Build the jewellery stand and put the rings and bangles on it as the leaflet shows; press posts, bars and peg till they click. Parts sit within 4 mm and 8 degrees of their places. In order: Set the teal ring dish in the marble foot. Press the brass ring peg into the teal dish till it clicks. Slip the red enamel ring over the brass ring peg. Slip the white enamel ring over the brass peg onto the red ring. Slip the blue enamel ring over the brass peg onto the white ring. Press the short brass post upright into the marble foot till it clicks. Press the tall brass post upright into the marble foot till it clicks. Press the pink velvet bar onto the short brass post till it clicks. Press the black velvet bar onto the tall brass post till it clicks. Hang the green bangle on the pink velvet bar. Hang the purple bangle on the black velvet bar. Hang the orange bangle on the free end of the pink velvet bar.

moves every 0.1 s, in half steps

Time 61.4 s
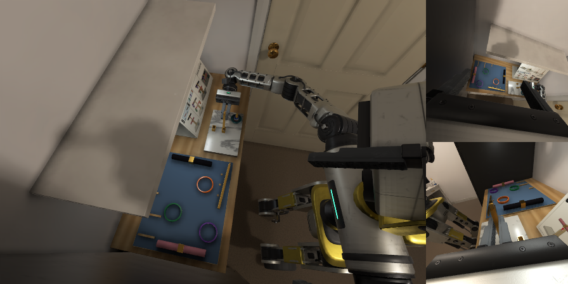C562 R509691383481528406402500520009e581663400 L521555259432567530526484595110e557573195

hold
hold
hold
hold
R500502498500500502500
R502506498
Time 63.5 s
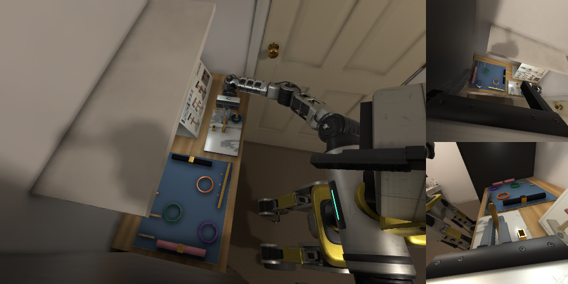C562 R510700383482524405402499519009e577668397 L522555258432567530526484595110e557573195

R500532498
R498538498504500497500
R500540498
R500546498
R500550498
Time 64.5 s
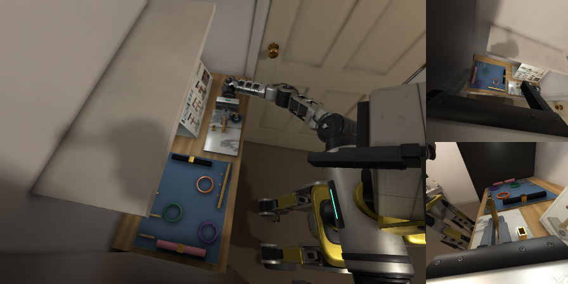C562 R509703383482522404402500518009e576669396 L521555259432567530526484595110e557573195

hold
R502498500500500500500
hold
hold
hold
hold
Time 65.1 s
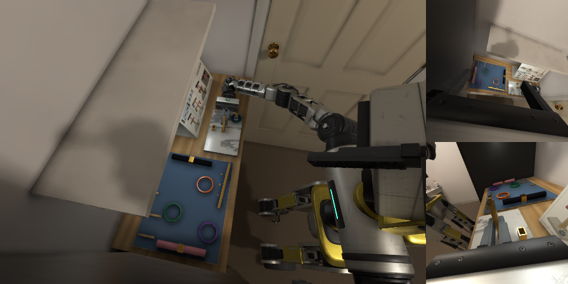C562 R509703383482522404402500518009e576669396 L521555259432567530526484595110e557573195

hold
hold
hold
R500500500500500500515
hold
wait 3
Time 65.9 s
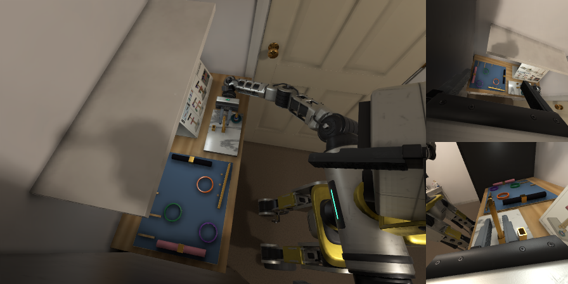C562 R509702383482522404402500518024e575669396 L522555258432567530526484595110e557573195

hold
R506486535500500502500
R516474570502500502503
R542474573508502499500e500462518
R564484552514502498500e558460535
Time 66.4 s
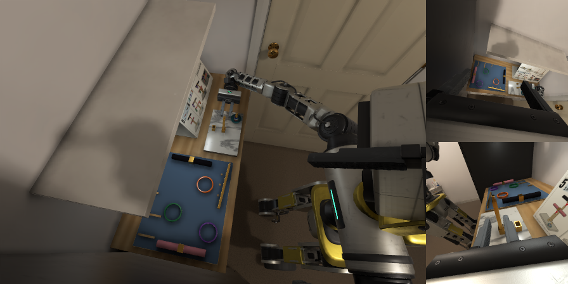C562 R513699394481524405402499519027e572665397 L521555259432567530526484595110e557573195

R567492516514502498500e596450540
R555498476512502497500e596430540
R548502455510502497500e577406533
R534502434512502497500e549388524
R517504407515502496500e520382515
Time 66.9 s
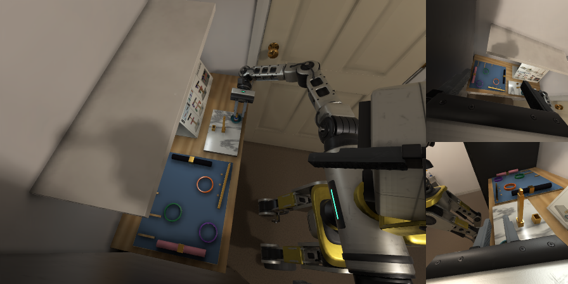C562 R527698389480536409402499521027e593644407 L522555259432567530526484595110e557573195

R501504391517502494500e503402504 Le498500498
R487504390517502496500e496436500
R475504392516504498500e500466498
R469504393519504496500
R464502395519502496500
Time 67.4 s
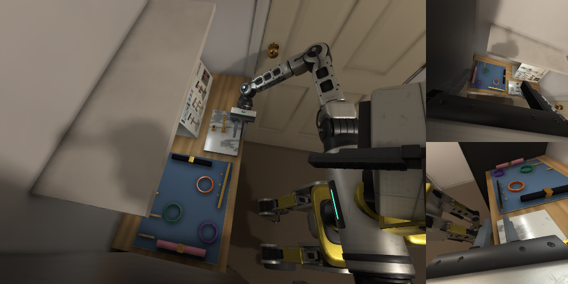C562 R524700360480551416403500523027e593629407 L521555258432567530526484595110e556573195

R462502395517502496500 L500500500
R462504397517502496500
R460504400516504498500
R459508402518504498500
R462516401519504496500
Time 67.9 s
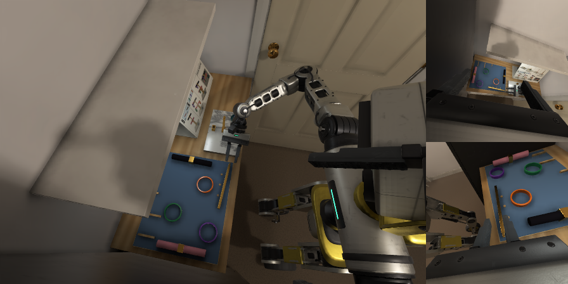C562 R515701332481564425403500524027e589655404 L522555259432567530526484595110e556573195

R468530414516504498500
R477544439512504497500
R488540468
R495522489
hold
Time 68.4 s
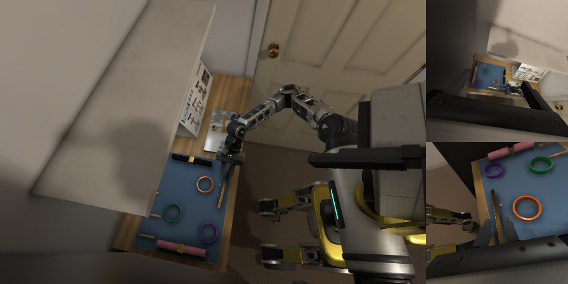C562 R509709318481570431403499526027e579669397 L521555259432567530526484595110e556573195

hold
hold
Re495484507
Re488466515
Re486458516
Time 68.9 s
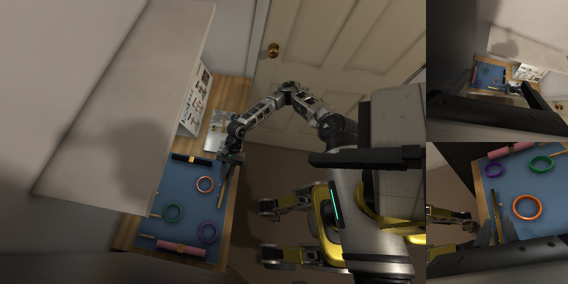C562 R510709318481570432404499526027e578666399 L521555258432567530526484595110e556573195

Re486458514
Re485462510
Re483462508
Re487464508
Re487466507
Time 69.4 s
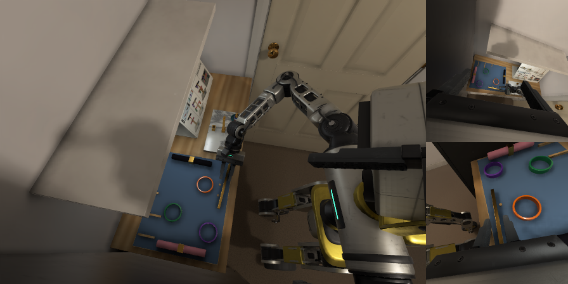C562 R509709318481570432404499526027e574656401 L521555258432567530526484595110e556573195

Re487470505
Re487468505
Re488472503
Re488470503
Re486472500
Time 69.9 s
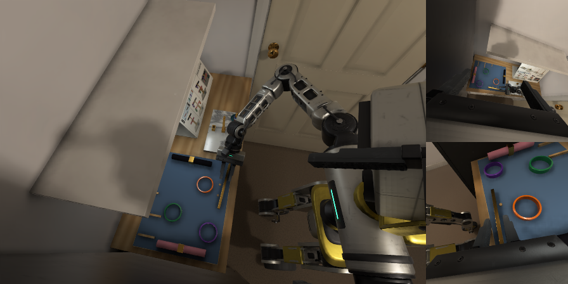C562 R509709318481570431404499526027e570648402 L522555259432567530526484595110e556573195

Re486470500
Re488472501
Re486472498
Re486470498
Re484472496
